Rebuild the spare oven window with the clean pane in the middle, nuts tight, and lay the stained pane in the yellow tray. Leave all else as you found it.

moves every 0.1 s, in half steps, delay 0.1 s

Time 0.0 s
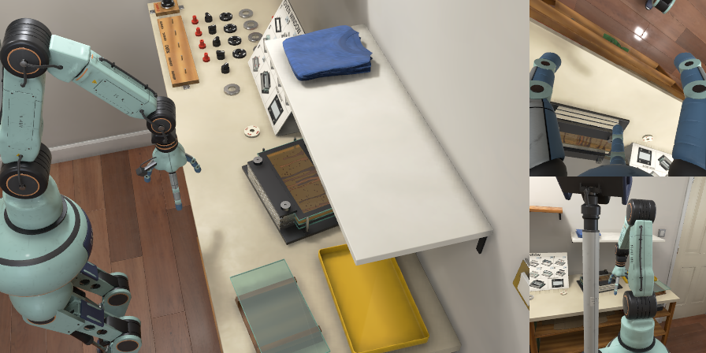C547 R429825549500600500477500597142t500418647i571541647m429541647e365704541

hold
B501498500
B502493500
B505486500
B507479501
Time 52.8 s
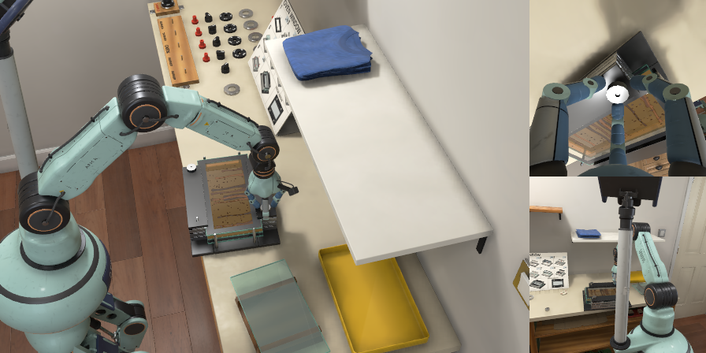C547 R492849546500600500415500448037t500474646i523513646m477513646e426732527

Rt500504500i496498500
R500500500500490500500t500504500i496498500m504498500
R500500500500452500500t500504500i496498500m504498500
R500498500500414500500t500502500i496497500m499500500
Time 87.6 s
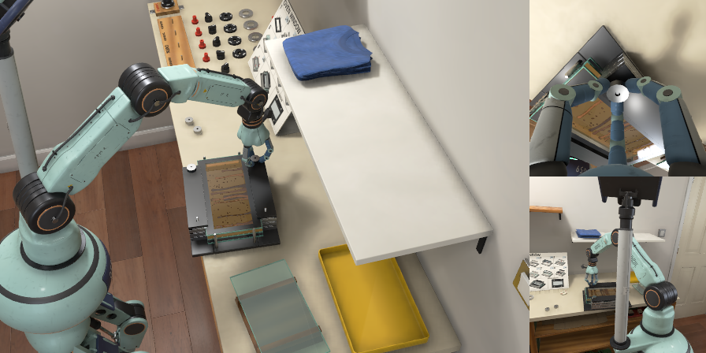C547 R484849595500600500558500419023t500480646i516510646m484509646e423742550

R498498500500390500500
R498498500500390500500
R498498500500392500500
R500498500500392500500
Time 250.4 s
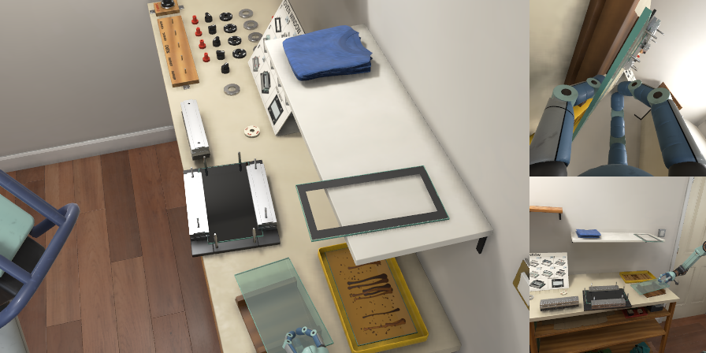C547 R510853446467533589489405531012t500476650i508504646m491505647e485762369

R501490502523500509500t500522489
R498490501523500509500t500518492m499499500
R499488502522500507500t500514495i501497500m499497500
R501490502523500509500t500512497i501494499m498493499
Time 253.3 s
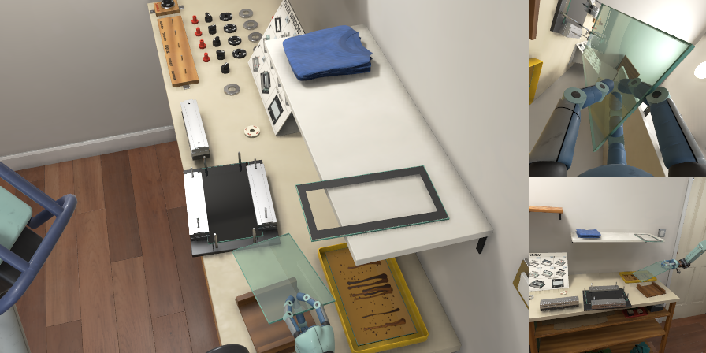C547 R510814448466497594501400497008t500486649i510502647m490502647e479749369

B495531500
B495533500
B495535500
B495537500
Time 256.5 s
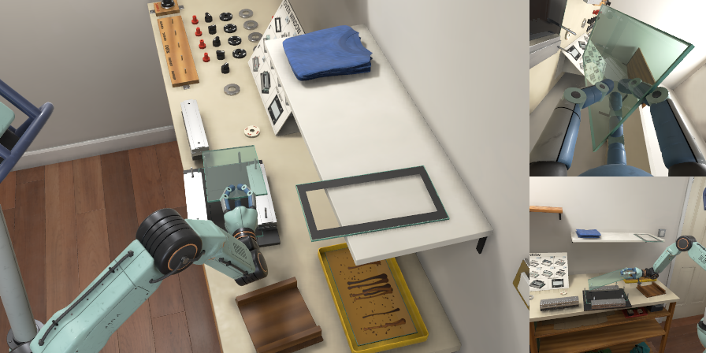C547 R473821538485498599501400498008t500486649i510502647m489502647e447750443

R499508498
R499502498
hold
hold
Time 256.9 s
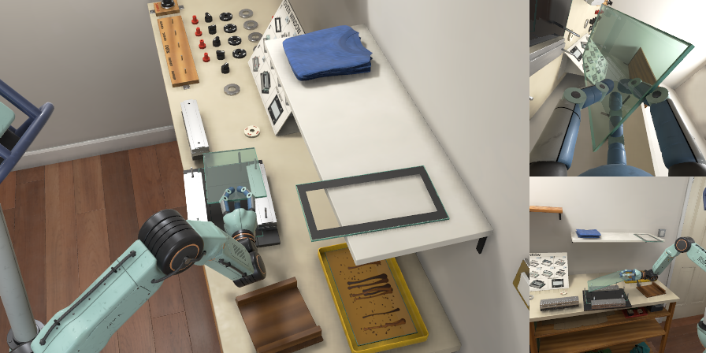C547 R472824539486498599501400498008t500486649i510502647m489502647e448752444

hold
hold
hold
R501496498
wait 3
R489500497504498499500
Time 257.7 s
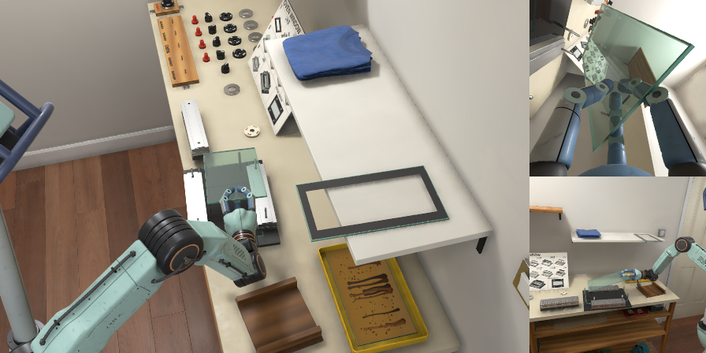C547 R472824539486498599501400498008t500486649i510502647m489502647e448752443

R480502493504496499500
R480502493
R486502495502498501500
hold
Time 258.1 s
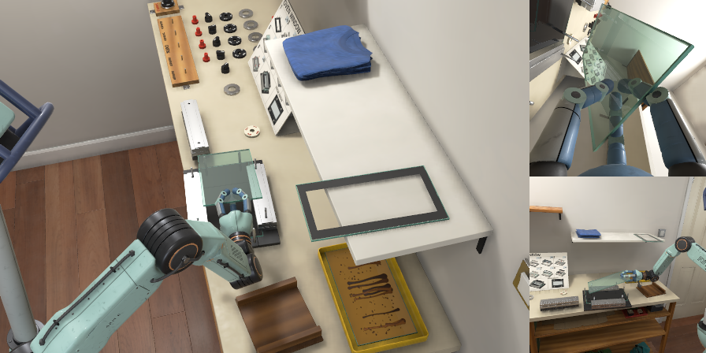C547 R469824537484498599501400498008t500486649i510502647m489502647e447752443

hold
R500498500504498499500
hold
hold
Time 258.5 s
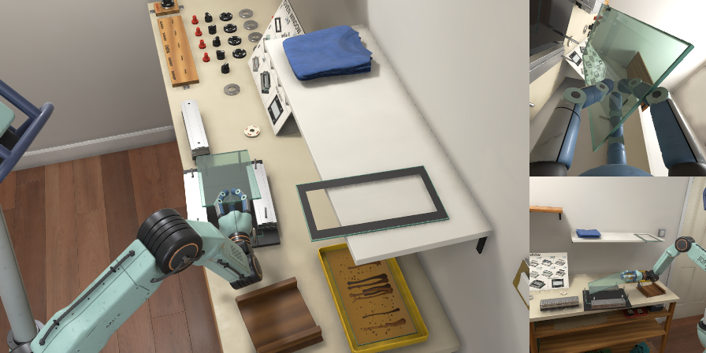C547 R468825537483498599500400498008t500486649i510502647m489502647e447752443

R500510506
R497522513
R496534516
R497540513502502501500
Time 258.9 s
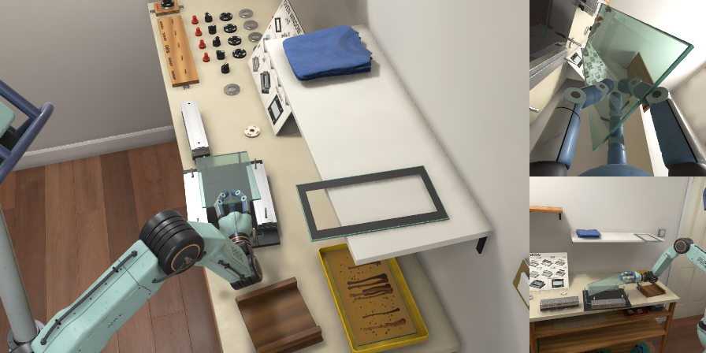C547 R468828539483498598500400498008t500486649i510502647m489502647e448754445

R498542507
R499540502
R500536500500500500500
R500530500496500499500
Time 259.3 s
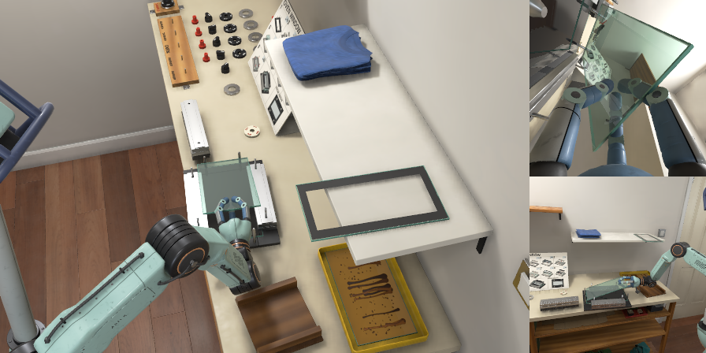C547 R468838541483499599501400499008t500486649i510502647m489502647e449762448

R500522500491500498500
R501518502489500499500
R501514502487500497500
R500510500487500497500
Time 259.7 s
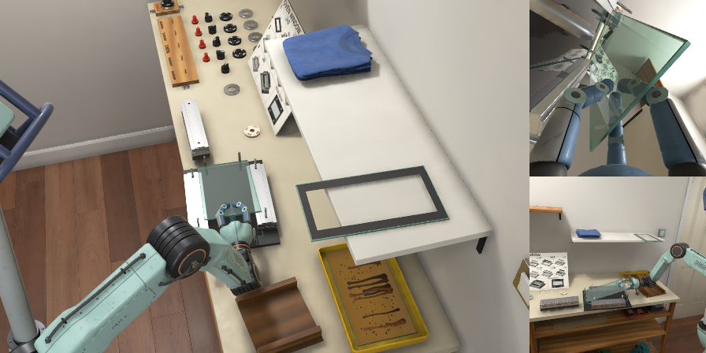C547 R468843541483507598499400507008t500486649i511502647m489502647e449763448

hold
R500500500498500501500
hold
hold
R498504501489500499500t500505497i498504500m502504500
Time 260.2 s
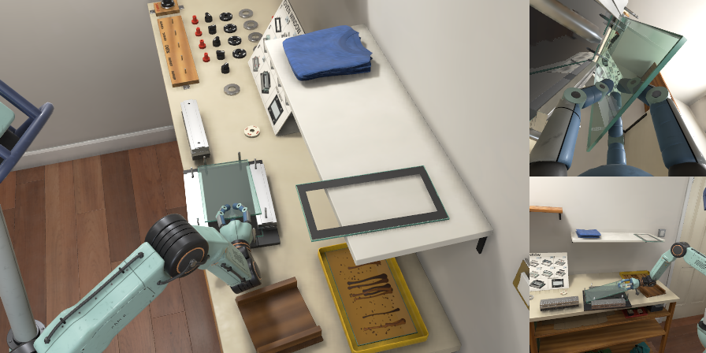C547 R468844541483512598499401512008t500486649i510501647m489501647e449761448

R498508501481500497500
R501508502478500495500t500506497
R501510502478500495500t500507496i499501500m501502500
R500508500481500497500t500509496m501501500
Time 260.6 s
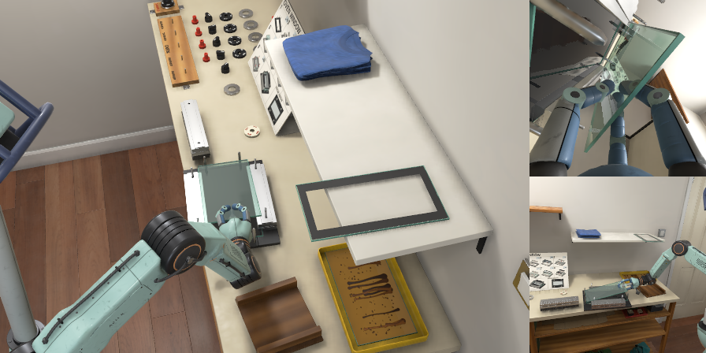C547 R468846541484523596496403523006t500487648i509505647m491505647e447757448

R500506500485500498500t500509495i499501500m501501500
R500502500491500498500t500510495i499501500m501501500
Ri499502500m501502500
Rt500509495
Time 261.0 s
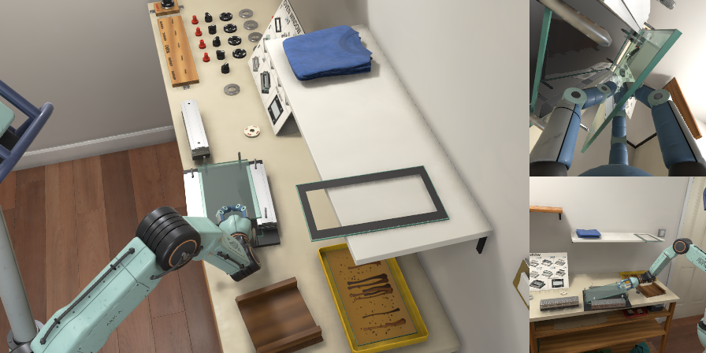C547 R468848541484534593495406533005t500491646i508507647m492508647e446754447

Ri500501500m501501500
R500498500t500508497i503502500m497502500
Rt500505499
Rt500504500i508503503m493503503
Rt500501501i508503503m492503503
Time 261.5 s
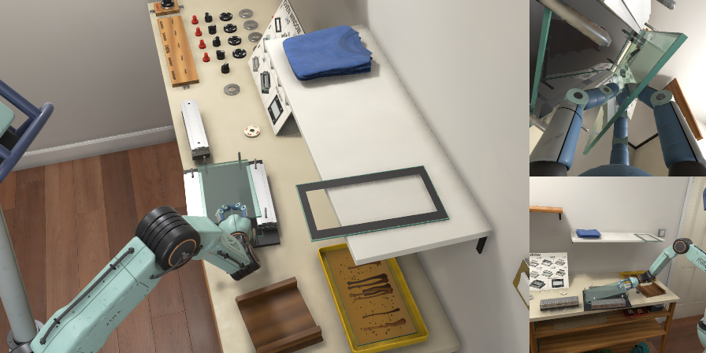C547 R468848541484534593494406534006t500493646i508511647m492511647e445754447

R500500500t500500501i508503503m492503503
Rt500499500i507504502m492504502
Rt500499499i507504502m493504502
Rt500498499i507505502m493505502
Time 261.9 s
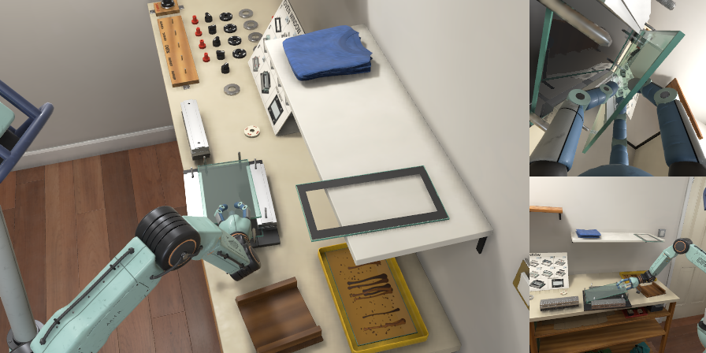C547 R468848541484534593494406534020t500492648i518515651m482515651e445754447

Rt500499498i507505502m493505502
Rt500503497i507505501m492505501
Rt500507496i508504501m492504501
Rt500509497i508504501m492504501
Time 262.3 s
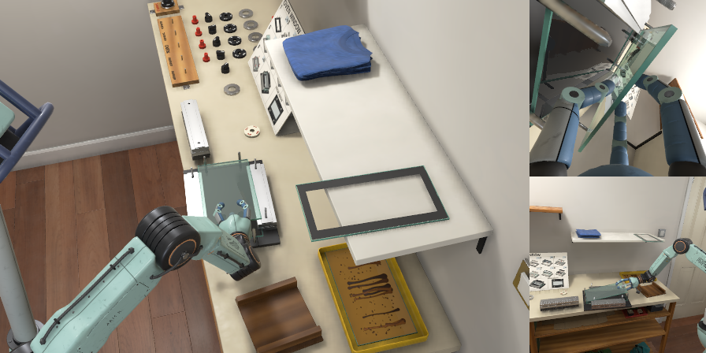C547 R468848541484534593494406534037t500487647i526520653m474520653e445754447

Rt500506499i508504501m492504501
Rt500508499i517510500m483510500
R499508498489500499500t500509498i517510499m483510499
R499516498476500496500t500510496i518510498m483510498
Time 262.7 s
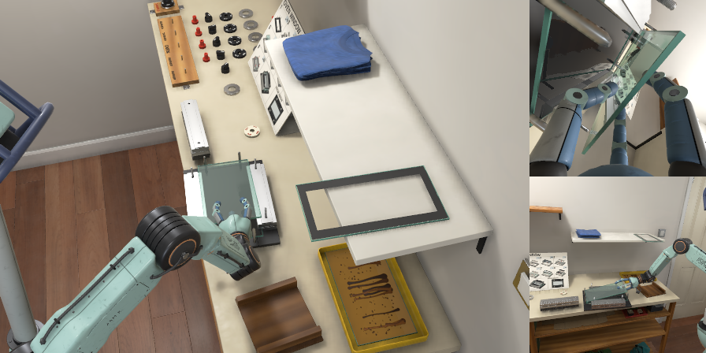C547 R468848541484534593494406534050t500492647i537526654m462527654e445754447

R499516498470500495500t500506496i517510496m483510496
R500514500472500495500t500500498i517510495m483510495
R500510506476500496500t500492501i515508495m485508495
R497506513483500496500t500487502
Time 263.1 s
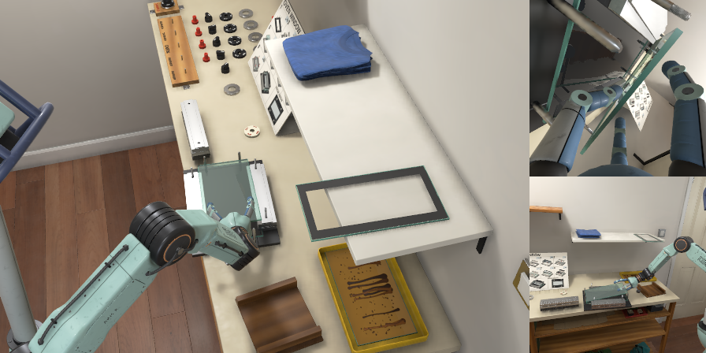C547 R468852541485552584492414551081t500498644i559539651m441539651e443751448

R497502513491500498500t500487503
Rt500493502m498501499
Rt500503502
Rt500510501
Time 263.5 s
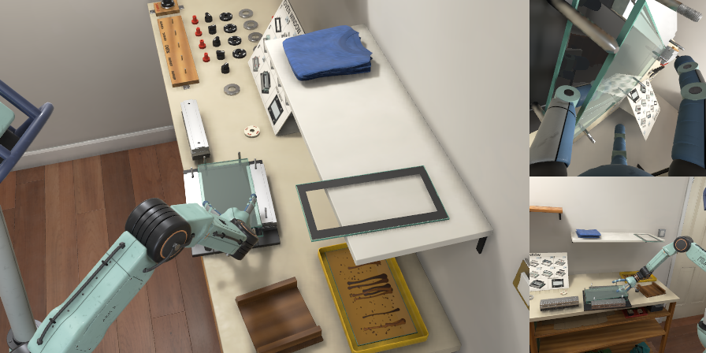C547 R467854543486558580490419558105t500480649i569544647m432544647e441750449

R500500500t500503501
R500510500498500501500t500509497
R501520498496500499500t500511496
R501524498496500499500t500510496
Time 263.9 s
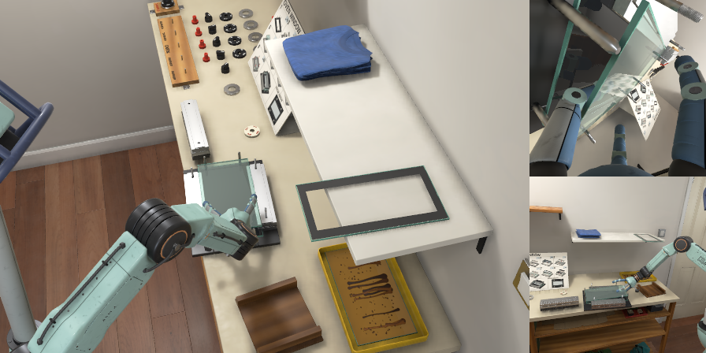C547 R467854543486559580490419558103t500485650i569544647m431544647e441751450

R499522498496500499500t500509496
R501518487t500504497
R504510474t500501498
R506504466t500497500
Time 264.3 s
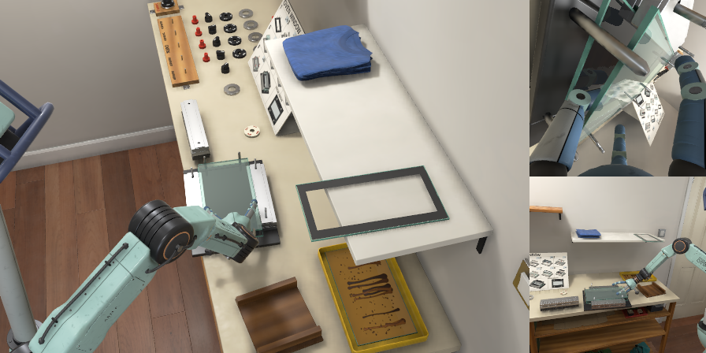C547 R468859541486561578490421560096t500495646i569544647m431544647e442753450

R507500463t500495500
R506500461t500495501
R507502455
R508500452498500501500t500497503
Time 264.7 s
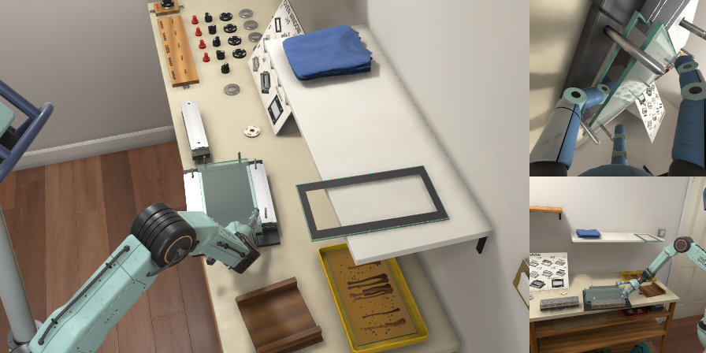C547 R469860535487561578490421560099t500491646i569544647m431544647e444751447

R508500452t500500502
R505500470t500503501
Rt500503500i501499500m499499500
R500500500t500501499i502498499m498498499
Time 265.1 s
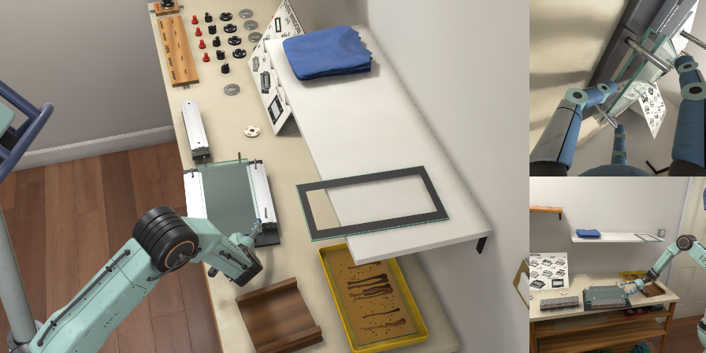C547 R471860524487561578490421560099t500491648i569544647m431544647e446748442

Rm498498500
R500496500i501498499
R501476498498500499500m499499500
R500450494493500498500
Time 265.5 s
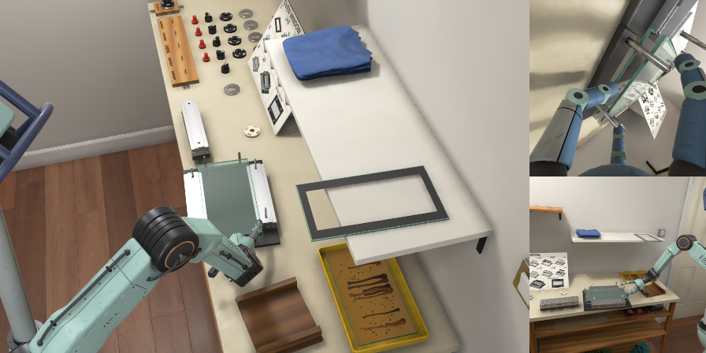C547 R471860524486561578490421561099t500492647i570542647m429542647e446748442

R500430494487500497500i501500500
R499420496483500498500
R499414502483500498500
R498414509487500497500
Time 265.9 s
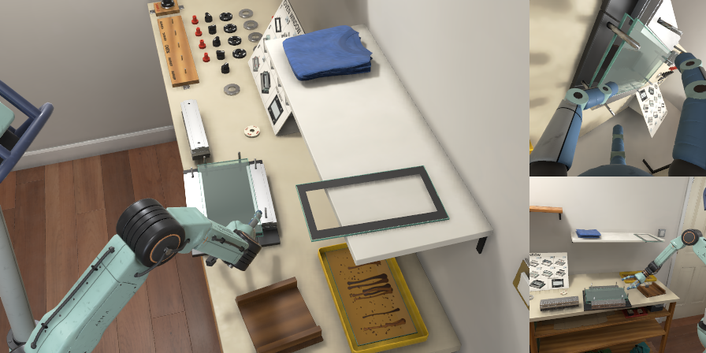C547 R471846523488568572489427567099t500492647i571541646m429541647e439736438

R498424509498500499500
R499434504511500501500
R501450502520500505500
R501464498522498505500
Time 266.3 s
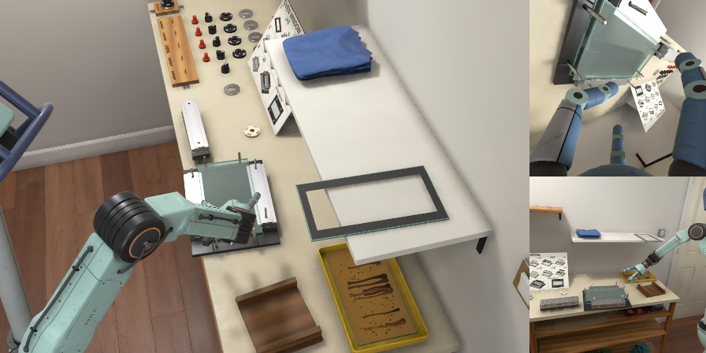C547 R470829525489569571488428568099t500492647i571541646m429541647e433727433

R501482498515498502500
hold
hold
hold
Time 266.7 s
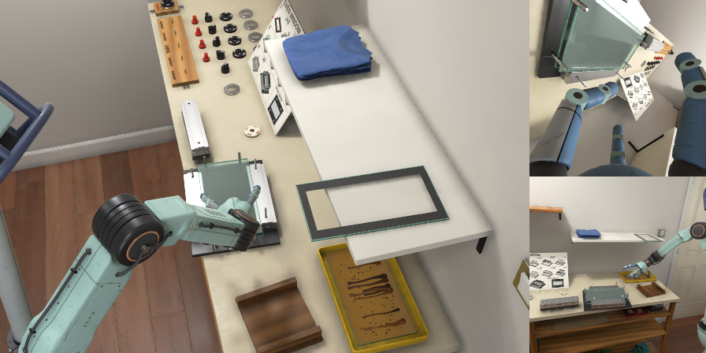C547 R471824524487561578490421560099t500492647i571541646m429541647e433726431

hold
hold
B500502500
B500505500
B500508500
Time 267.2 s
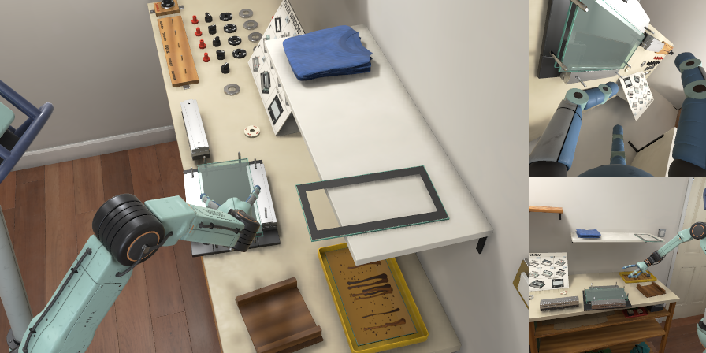C547 R470824525487561578490421560099t500492647i571541646m429541647e433726432

B500511500
B500513500
B500516500
B500519500
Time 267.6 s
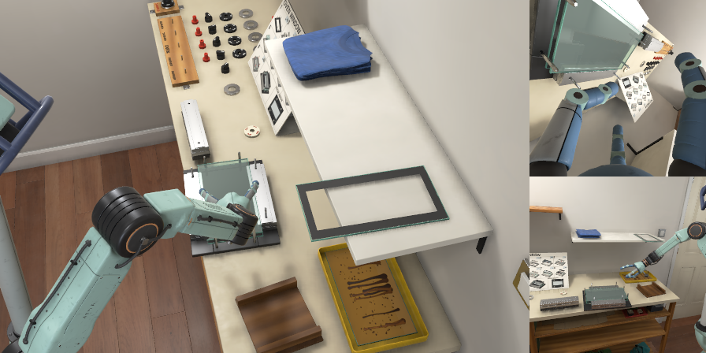C547 R469824530487561578490421560099t500492647i571541646m429541647e432726436

B500521500
B500523500
B500525500
B500528500
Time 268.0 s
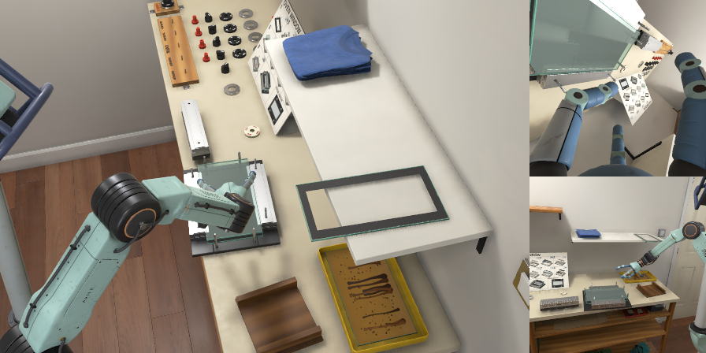C547 R467824539487561578490421560099t500492647i571541646m429541647e430726445

B500530500
B500531500
B500532500
B500534501
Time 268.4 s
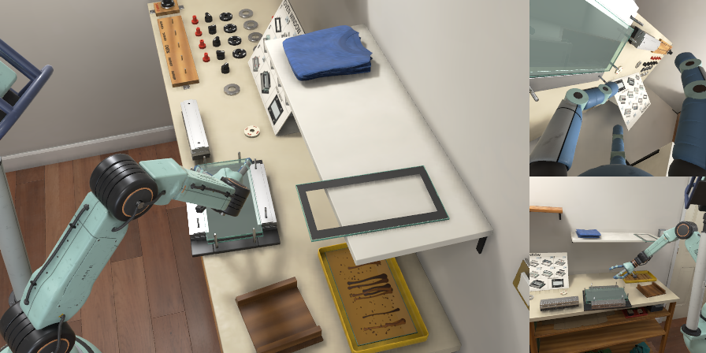C547 R464824552487561578490421560099t500492647i571541646m429541647e427726457

B500536501
B500537500
B500538500
B500538500
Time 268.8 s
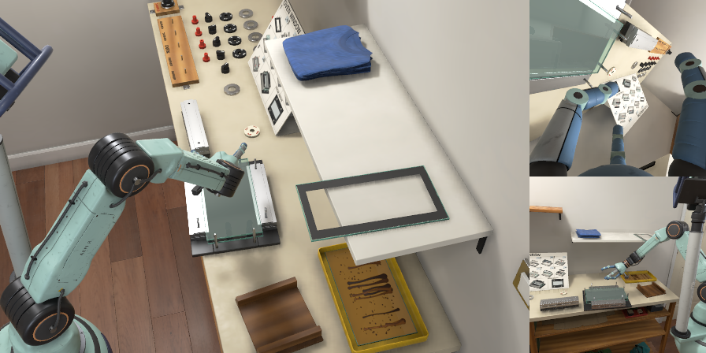C547 R460824568487561578490421560099t500492647i571541646m429541647e424726472

B500539500
B500539500
B500539500
B500540500
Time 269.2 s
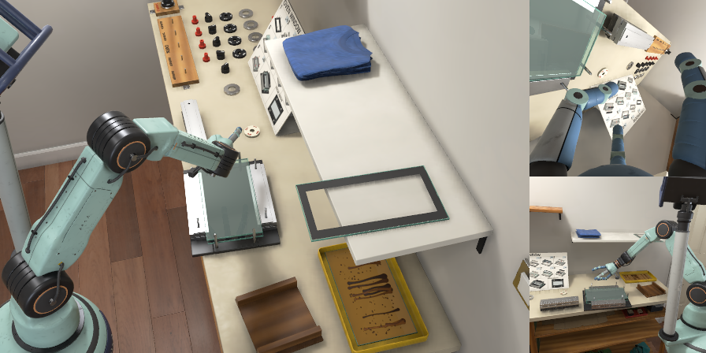C547 R457824582487561578490421560099t500492647i571541646m429541647e420726489

B500539500
B500539500
B500539500
B500538500
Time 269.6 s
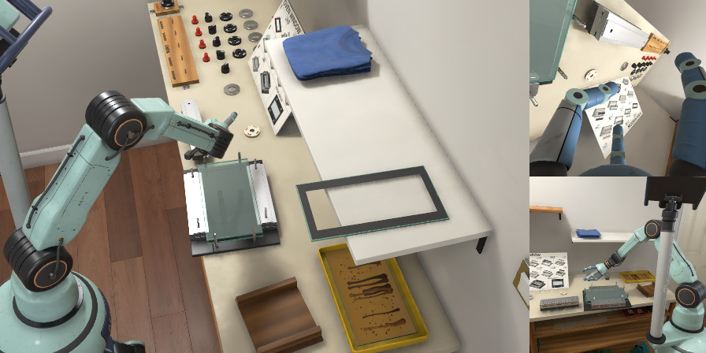C547 R452824601487561578490421560099t500492647i571541646m429541647e416726506

B500537500
B500535501
B499533501
B499532500
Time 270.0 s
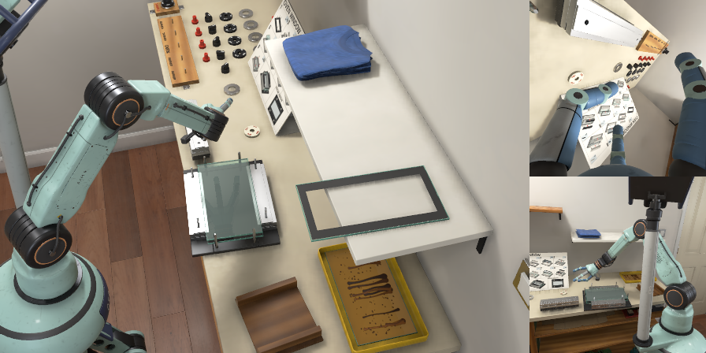C547 R449824617486561578489421560099t500492647i571541646m429541647e412726522

B500531500
B500529500
B500526500
B500524500
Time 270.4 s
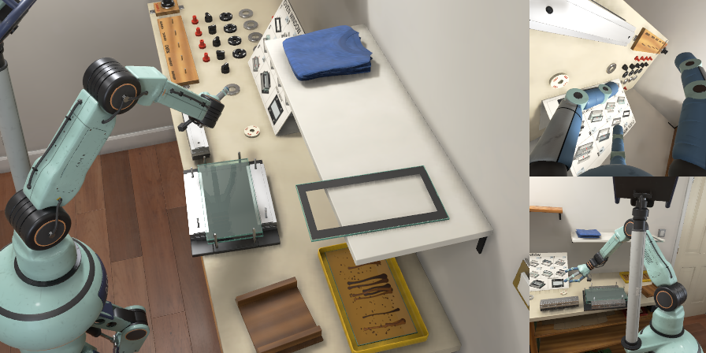C547 R446824628487561578489421560099t500492647i571541646m429541647e409726535

B500522500
B500520500
B500518500
B500515500
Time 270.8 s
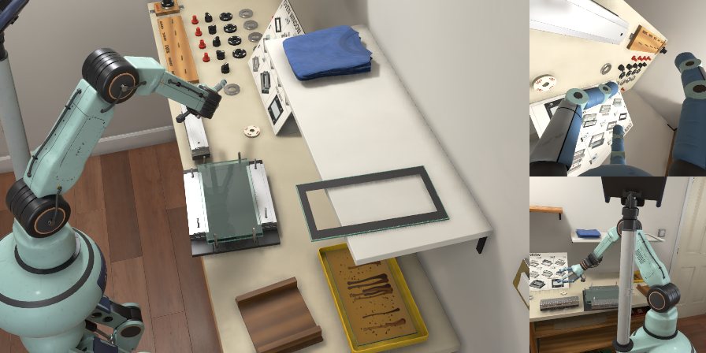C547 R443824639487561578489421560099t500492647i571541646m429541647e406726544

B500512500
B500509500
B500507500
B500504500
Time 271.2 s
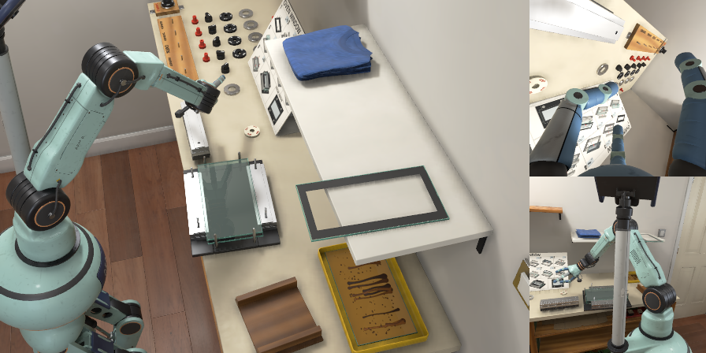C547 R442824643486561578489421560099t500492647i571541646m429541647e405726550

hold
hold
R505500505481522499500t500495501i493496502m507495502
R511502512463542499500t500465502i478487500m522487500
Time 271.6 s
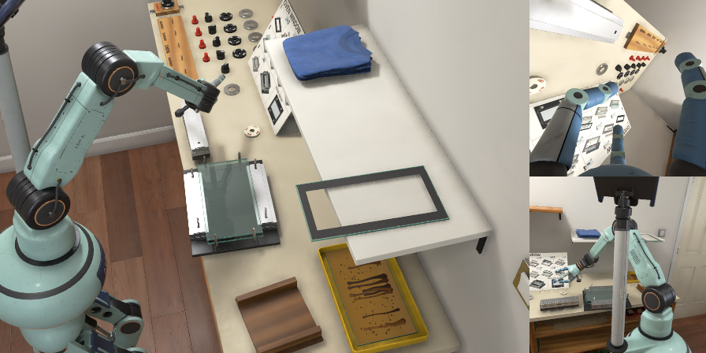C547 R442824644488563577491422562099t500492647i571541647m429541647e405726551

R507500513463544501500t500454500
R504500509469540502500
R504502509474536503500t500481498
R502504510476534504500t500493499
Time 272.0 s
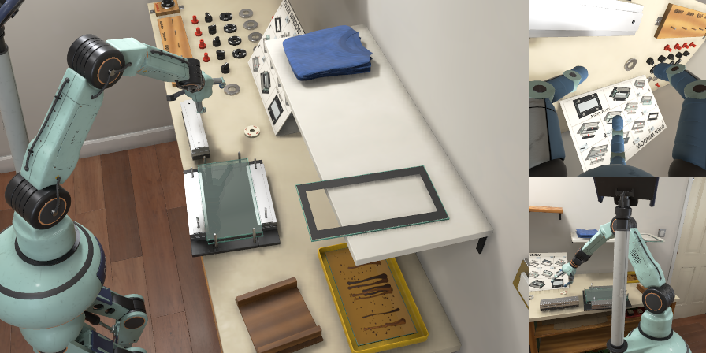C547 R444825646509580559514441579095t500447648i549528647m451529647e397722553

R498508509475536506500
R494512510473542509500
R490518509472550513500
R488520509471554516500
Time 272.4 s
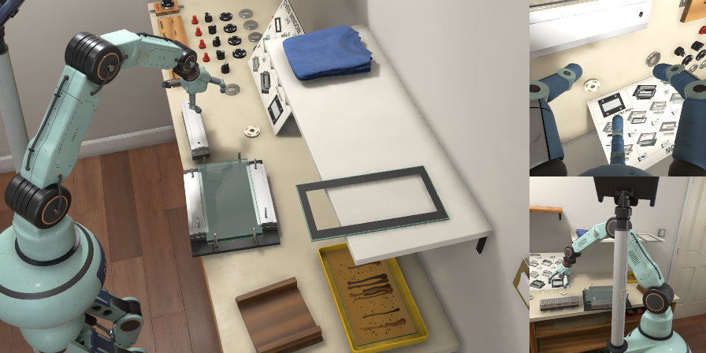C547 R444827647517590539540457581098t500443647i549528647m451528647e394724559

R477530508469566522500
R465542509467578531500
R460548506472578534500
R460548504478572535500
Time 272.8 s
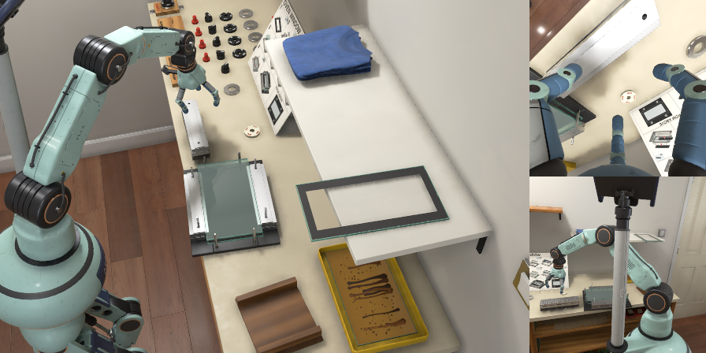C547 R438835648511599508582486556098t500443647i549528647m451528647e394735571

R469538502487554528500
R479528499494534518500
R489514499499516511500
R496504499499506504500
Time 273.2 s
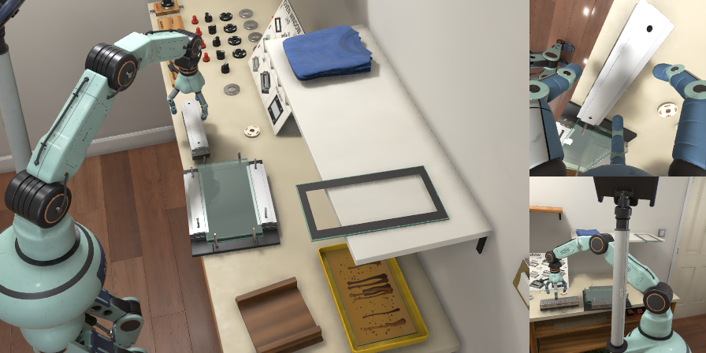C547 R431843648494600498597506524098t500443647i549528647m451528647e397746578

hold
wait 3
R500500502
R500502502
hold
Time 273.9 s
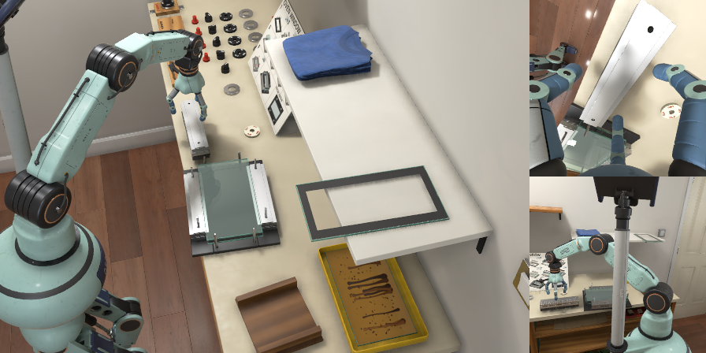C547 R431843648493600498597507522098t500443647i549528647m451528647e398746579

hold
R508512492500498500500
R514526482
R515536480500498500500
